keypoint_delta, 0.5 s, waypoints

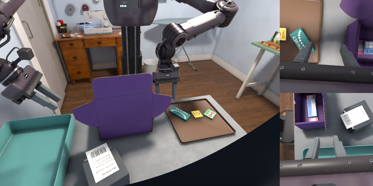R -269 311 357, 56 82 12, 21 0 -98, 30. L 127 425 527, 7 92 -39, -98 0 -20, 65. Base. Camera 1371, 1 60 80, 100 -1 0

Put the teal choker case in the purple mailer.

R500500500500500500500500500 L552552507575499482525500572 B500500500
